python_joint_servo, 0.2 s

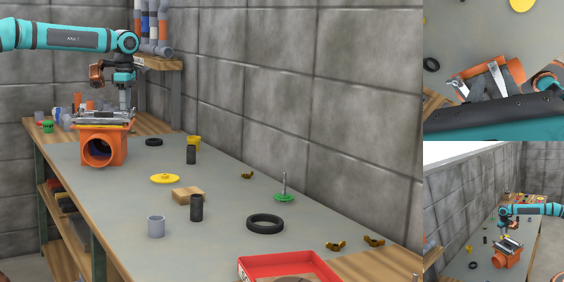R joints -29 7 87 0 86 -137, 647 328 220, 0 0 -100, -24 -97 0, 40. Camera 780 -1529 547, 9 97 -24, 100 -9 2
arm.servo_j([-0.510, 0.125, 1.524, 0.002, 1.493, -2.389])
arm.gripper.move(0.040)

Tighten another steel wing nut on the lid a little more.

arm.servo_j([-0.505, 0.135, 1.519, -0.003, 1.487, -2.424])
